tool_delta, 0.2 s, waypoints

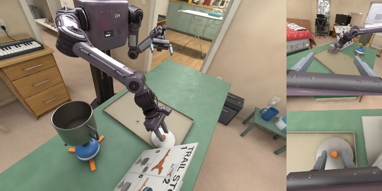R 142 530 318, 51 81 -30, -52 0 -86, 40. L 145 328 765, 2 14 -99, -100 -6 -3, 110. Base. Camera 575, 6 67 74, 100 -9 0

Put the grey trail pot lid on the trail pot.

R495499511500500500500 L500500500500500500500 B500500500
